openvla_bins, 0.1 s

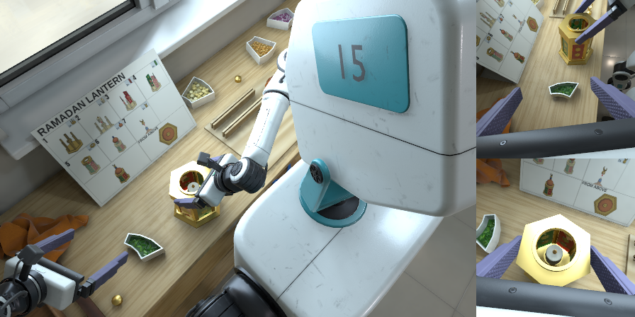R -126 69 928, -57 12 81, 48 -76 45, 119. L -314 195 739, 25 -16 96, 93 32 -19, 128. Base. Camera 978, 0 -51 -86

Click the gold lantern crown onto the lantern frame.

128 128 128 128 127 129 255 128 128 128 128 128 128 255 128 128 128
